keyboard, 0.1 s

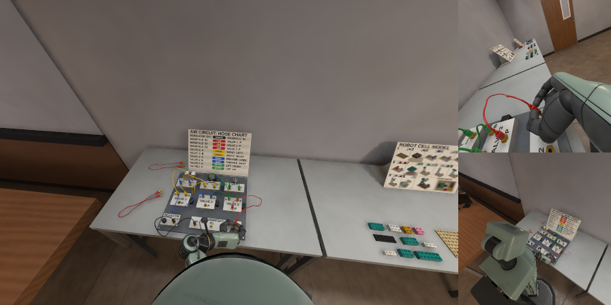R 35 817 326, 33 53 78, 90 6 -43, 0, tips 23 42 129, 25 68 131, 8 55 75, -13 52 67. Base. Head 3 44. Camera 889, 0 70 72, 100 0 0

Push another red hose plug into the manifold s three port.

> f3 x1
